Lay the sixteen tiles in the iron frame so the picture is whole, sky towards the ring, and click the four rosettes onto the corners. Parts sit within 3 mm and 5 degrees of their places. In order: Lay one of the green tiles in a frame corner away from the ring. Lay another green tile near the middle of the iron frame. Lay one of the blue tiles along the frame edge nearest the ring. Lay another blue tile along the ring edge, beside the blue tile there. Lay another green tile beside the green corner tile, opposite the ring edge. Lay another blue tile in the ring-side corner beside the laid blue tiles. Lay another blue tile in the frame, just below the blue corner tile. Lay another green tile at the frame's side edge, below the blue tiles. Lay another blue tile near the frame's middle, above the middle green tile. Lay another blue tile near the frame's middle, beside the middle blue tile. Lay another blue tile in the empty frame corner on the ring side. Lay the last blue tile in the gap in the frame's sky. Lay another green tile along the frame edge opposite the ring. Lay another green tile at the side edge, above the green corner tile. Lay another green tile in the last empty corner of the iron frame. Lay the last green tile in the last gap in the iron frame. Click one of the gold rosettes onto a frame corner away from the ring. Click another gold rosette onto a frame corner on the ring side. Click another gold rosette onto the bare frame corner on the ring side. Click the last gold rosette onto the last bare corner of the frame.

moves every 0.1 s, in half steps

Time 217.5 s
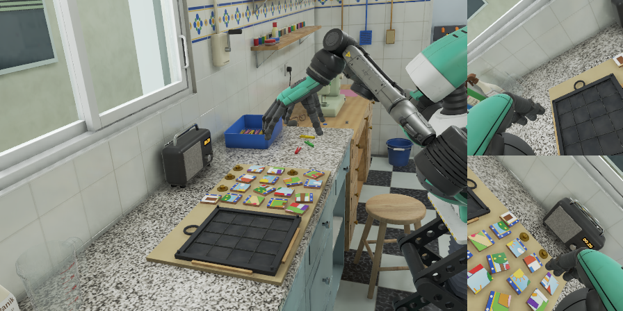C521 R552594580500600500401500513096t515488623i521606624m504606625r487607622l472604602e622584640 L533574484501600500599499487096t515512623i521394624m504394625r487393622l472396602e592570418

hold
hold
Li501500500r500511501l500502501
Li502500500m501500500r500542494l502524507
Li502500500m502500500r502563467l506554496
Lr503549448l507560468
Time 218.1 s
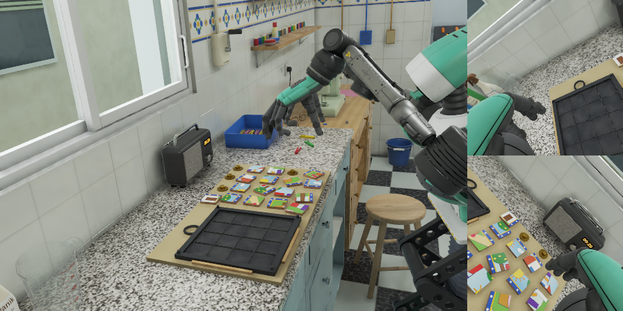C521 R552594580500600500401500513096t515488623i521606624m504606625r487607622l472604602e622584640 L533574484501600500599499487096t515512623i523395624m505394625r489451601l476440605e592570417

Lr502521458l504536455
Ll501510466
Ll500500487
Lr500500498
R502494499 L503494500r500500498l501500498
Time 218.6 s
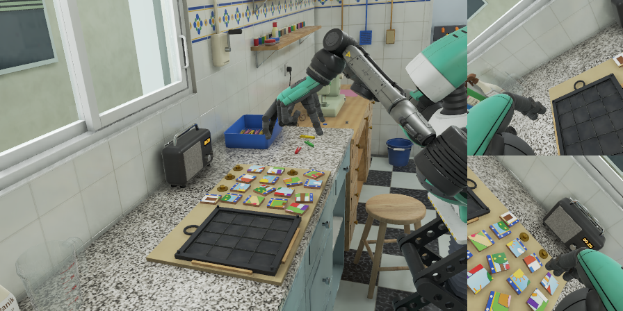C521 R552594580500600500401500513096t515488623i521606624m504606625r487607622l472604602e622584640 L533574484501600500599499487096t515512623i523394624m506394625r490461569l478462563e592570418

R503480500e497494497 L504480499r500500498e487502506
R503462500501500502500e498482494 L504462499r500500498e481496512
R503446500e501466492 L504448499501500502500l500499499e483482515
R504444499e501460492 L504444499e486474518
R503440500e501456492 L502440499r500499499l500499499e486468520
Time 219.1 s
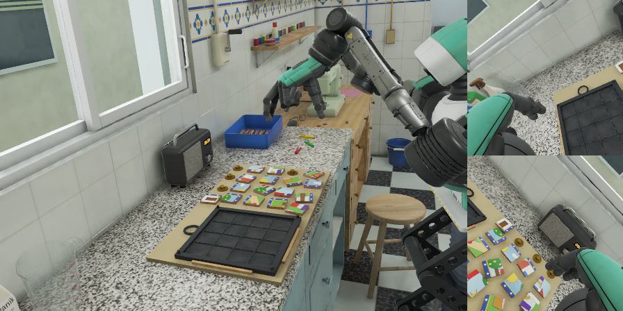C521 R553582580499600500401499513096t515488623i521606624m504606625r487607622l472604602e621578639 L534562484500600501599500487096t515512623i523394624m506394625r490461567l479461560e589567420

R500446500500500500500e503456492 L498446501e492468518
R497452500e505458493 L498454501e495468515
R499456498e503460495 L498456501e493468514
R500456500e503460495 L497456500e493468514
R500458500e506460495 L497458500e495470515
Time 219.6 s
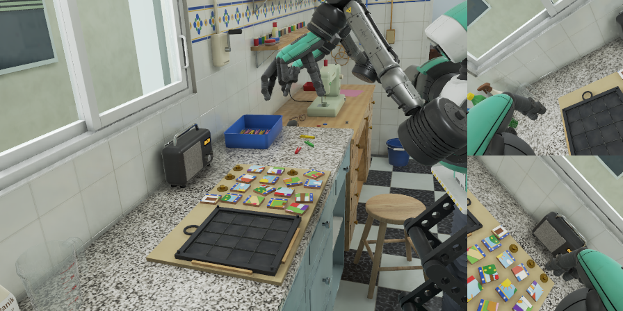C521 R553571580499600500401499513096t515488623i521606624m504606625r487607622l472604602e621567637 L533551484500600501599500487096t515512623i523394624m506394625r490460566l479461560e587558425

R498462501e507460496 L497464500e495476512
R497474500e507466499 L498474501e492482512
R497488500499500498500e500486497 L497488500499500498500e489498512
R498500501e499500498 L497500500e491508511
hold
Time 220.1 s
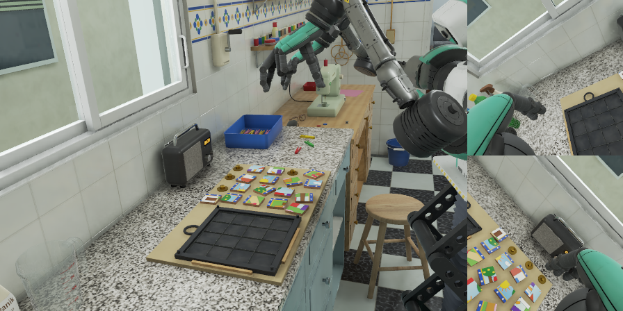C521 R553566580500600500401500513096t515488623i521606624m504606625r487607622l472604602e622561636 L533546484501600500599499487096t515512623i523394624m506394625r490460566l479461560e586556428

hold
hold
R514498504 L504508510505498496500t500498500i500505501m500502500e500496497
R531500510 L506522524508494491500t500493501i500510501m500507500e503496495
R551504522 L507544542515488484500t500488501i501514501m500512500
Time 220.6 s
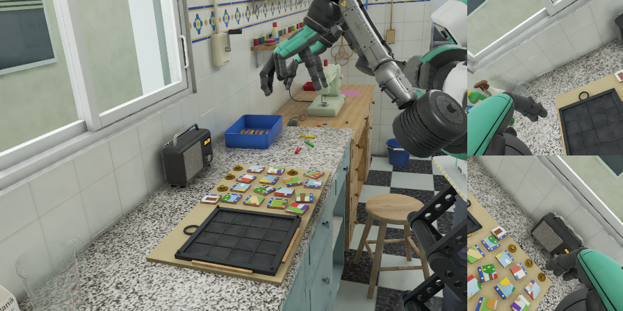C521 R556566581500600500401500513096t515488623i521606624m504606625r487607622l472604602e625561638 L533549488505600504599495490091t515507624i523403626m506399625r490460566l479461560e586556428

R570506531 L509560559521484476500t500486501i501510500m500512500
R590512538 L511582573528482468500t500495500i500504500m500505500e499506498
R601510542502500499500 L511588579531480465500t500496500i500502500m500505500e500510497
R606512542 L511584573529478466500t500496500i500503500r500500499
R605508541 L510572566526482472500t500486500i500507500m500507499r500500497l500500498
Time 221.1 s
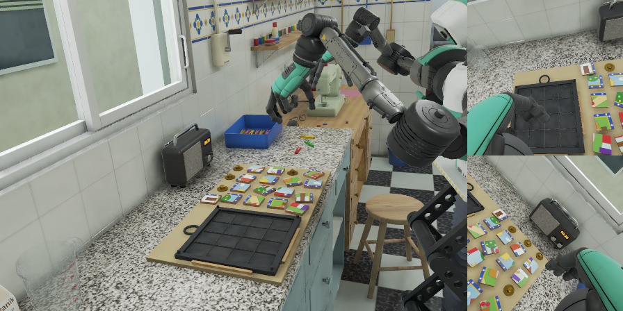C521 R580569591499600500401499513096t515488623i521606624m504606625r487607622l472604602e648563647 L537569507529591530595469502069t515495624i524412626m506410625r490460566l479461560e584561430

R597510540 L508554549518486478500t500497500i500501500m500501500r500500499l500500499
R584508535 L506536532512492487500t500503500i500497500r500500501
R562506525 L503516516508496493500l500500501
R540504515 Lt500504500
R519502507 L499500498
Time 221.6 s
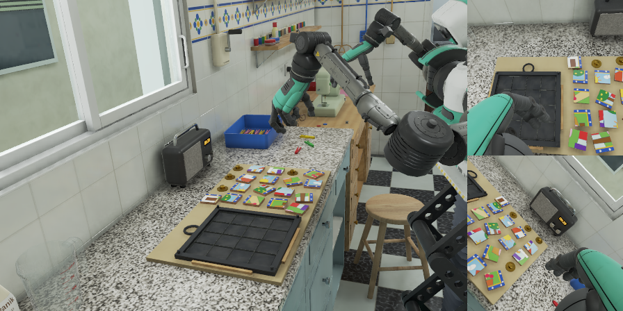C521 R596571598499600500401499513096t515488623i521606624m504606625r487607622l472604602e677562647 L538575513535585539592460505069t515495625i524411626m506411625r490460566l478461559e582566431

hold
hold
Ll501500500
B500500499
B502501493
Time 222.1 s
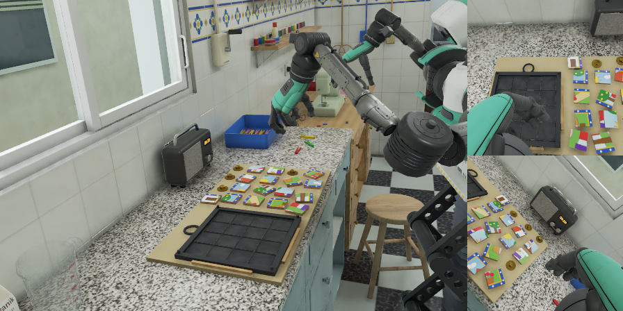C521 R597571599500600500401500513096t515488623i521606624m504606625r487607622l472604602e678562646 L538576513535585538592460504070t515496625i524411626m506411625r490460566l479461560e582566431

B505502481
B509504467
B512505454
B516507442
B518508433
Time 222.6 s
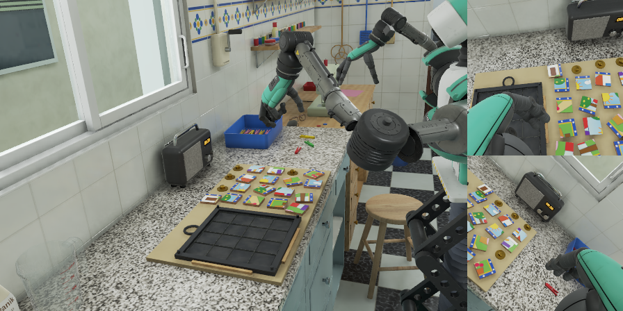C521 R602571605500600500403500525096t515488623i521606624m504606625r487607622l472604602e689562642 L533576528540585534592460493070t515496625i524411626m506411625r490460566l479461560e567566441

B520508426
B521508422
L501498502 B521508420
B521509421
B520508426
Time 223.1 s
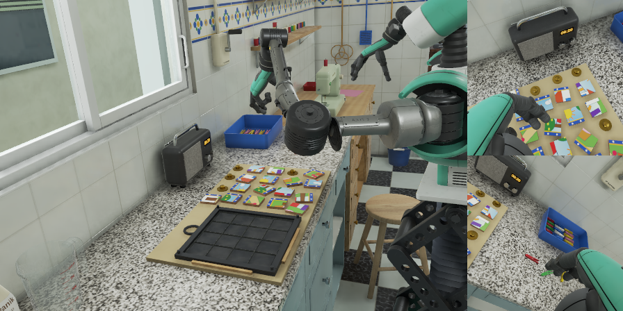C521 R616571616500600500414500551096t515488623i521606624m504606625r487607622l472604602e710562627 L529576560547585521586460468070t515496625i524411626m506411625r490460566l479461560e538566467

B518507433
B515506442
B512506452
B509504465
B505502479
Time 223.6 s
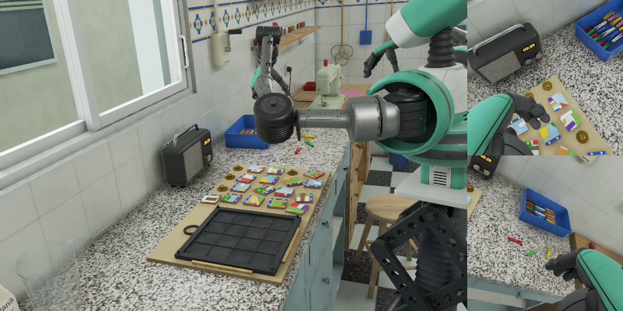C521 R628571621500600500425500567096t515488623i521606624m504606625r487607622l472604602e723562614 L531576583551585512578460452070t515496625i524411626m506411625r490460566l479461560e522566491

hold
hold
hold
hold
hold
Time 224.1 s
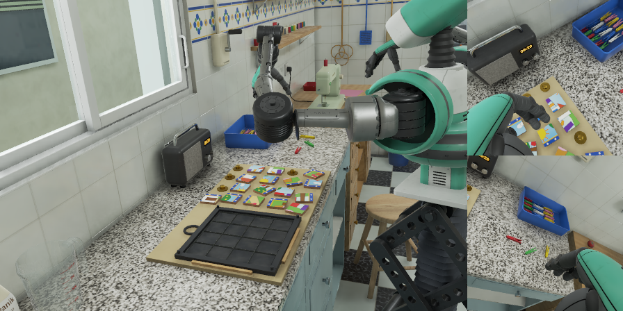C521 R630571621500600500426500568096t515488623i521606624m504606625r487607622l472604602e724562613 L532575585551585511578460451070t515496625i524411626m506411625r490460566l479461560e521566492

L505512503499502508500
L515526505496506517500
L528548507496510522500
L536568508496512522500
L545588511497512521500
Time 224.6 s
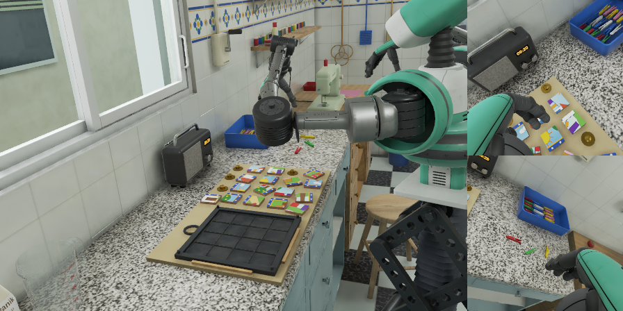C521 R629571621500600500426500568096t515488623i521606624m504606625r487607622l472604602e723562613 L538587586537593506579471446070t515496625i524411626m506411625r490460566l479461560e522568493

L547600514497514521500
L550604515497516521500
L552606513497516521500e505532512
L552604513500514521500e506530516
L552604513500514521500e509534522
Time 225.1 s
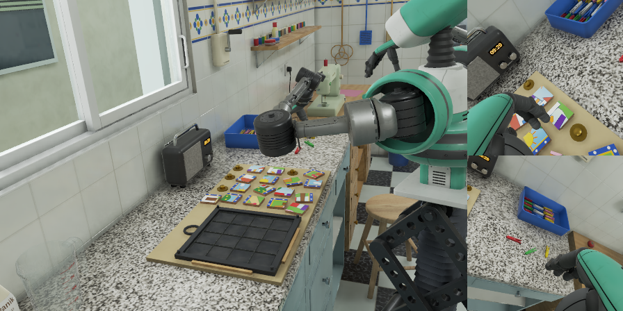C521 R629571621500600500426500568096t515488623i521606624m504606625r487607622l472604602e723562613 L550614589520598500576485436070t515496625i524411626m506411625r490460566l479461560e523577496

L552606513500516521500e512540526
L550604512500516521500e515540529
L547594512501514523500e516536531
L540582510502512520500e516532531
L531560508501508513500
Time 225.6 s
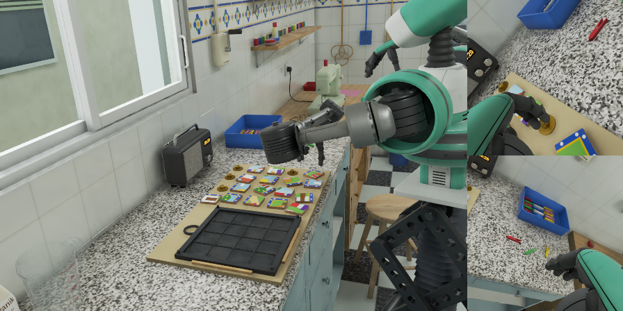C521 R629571621500600500426500568096t515488623i521606624m504606625r487607622l472604602e723562613 L561639592501600499568498427070t515496625i524411626m506411625r490460566l479461560e527586504

L520542504501506504500
L508518501
L502506499
hold
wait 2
L503502500
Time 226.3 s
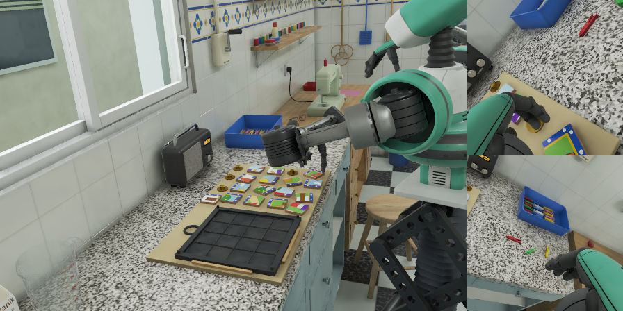C521 R629571621500600500426500568096t515488623i521606624m504606625r487607622l472604602e723562613 L563642592501600500567499426070t515496625i524411626m506411625r490460566l479461560e528589505

L504508499498498501500
L504510499
L502510499
L500512500
L499512498
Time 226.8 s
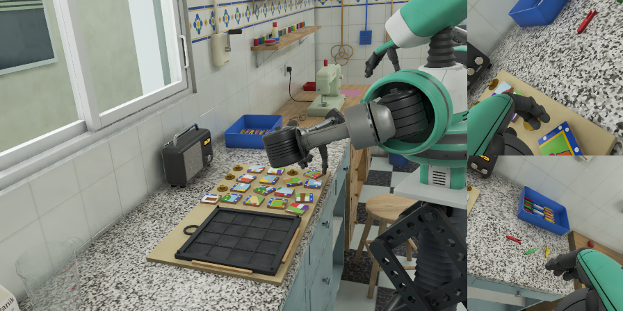C521 R629571621500600500426500568096t515488623i521606624m504606625r487607622l472604602e723562613 L563645592500600499568499426070t515496625i524411626m506411625r490460566l479461560e528590506

L500512500
L500512500
L500512500
L500512500
L500512500
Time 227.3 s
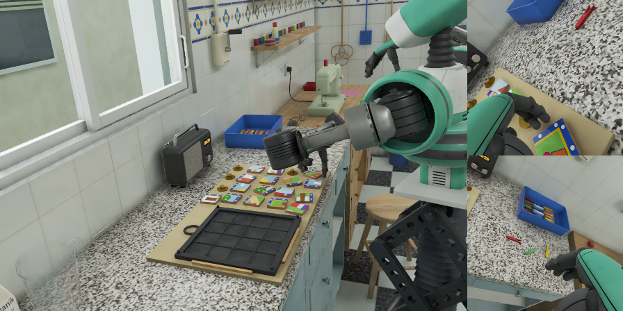C521 R629571621500600500426500568096t515488623i521606624m504606625r487607622l472604602e723562613 L563648592500600499568499426070t515496625i524411626m506411625r490460566l479461560e529592505

L500512500
L500510500
L500498500
hold
L500500500
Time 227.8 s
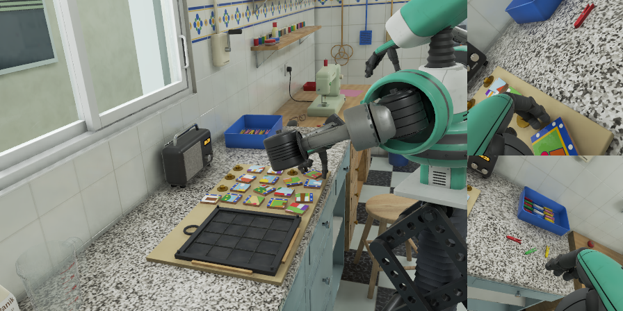C521 R629571621500600500426500568096t515488623i521606624m504606625r487607622l472604602e723562613 L563649592500600499568499426070t515496625i524411626m506410625r490460566l479461560e529592505

hold
Lm501500500
hold
Lt500498500i500502500m500503500
Lt500492500i500508500m500509500
L502500499500500497500t500489500i500511500m500512500
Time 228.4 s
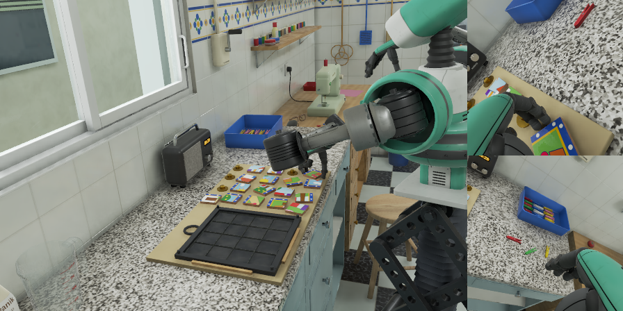C521 R629571621500600500426500568096t515488623i521606624m504606625r487607622l472604602e723562613 L563649592500600499568499426061t515491625i524415626m506415625r490460566l479461560e529592505

Lt500489500i500511500m500512500
Lt500500499i500501500m500501500
Lt500497500i499500500m500500499r500500498l500500499
L500500500t500495500m500501500r500500497l500500497
L500492500t500492500i500503500m500504500r500500497
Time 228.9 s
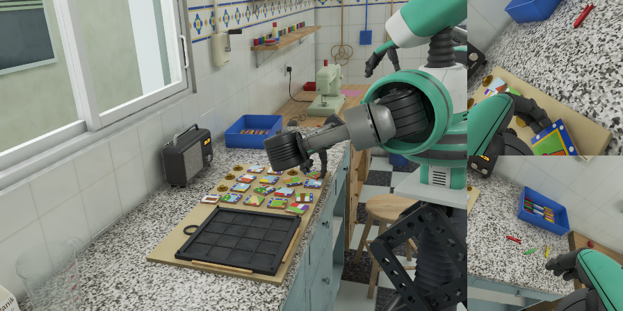C521 R629571621500600500426500568096t515488623i521606624m504606625r487607622l472604602e723562613 L564649592501600499568499426053t515486625i523419626m506419625r490460564l479461558e529593505

L497480497500502500500i500504499m500505499r500500497l501500497
L492466485501506502500i500505499r500500497
L485460471503512503500m500505499r500500497l500499498
L477456446504520502500t501493499r500500497l500500498
L467458423503528500500t501492499r500499498l500499498
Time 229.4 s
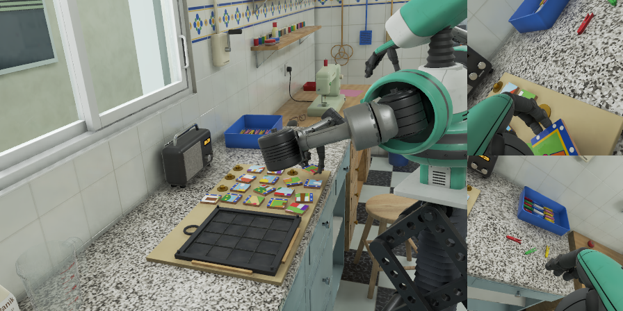C521 R629571621500600500426500568096t515488623i521606624m504606625r487607622l472604602e723562613 L560640584500600501559501420051t515487625i524420625m506421625r490460560l479460554e525589497

L455472401501536502500e480456353
L449490390501542502500e497454327
L443500390503544500500r500499499l500499499e520450320
L439502394503544500500
L436500391503544500500
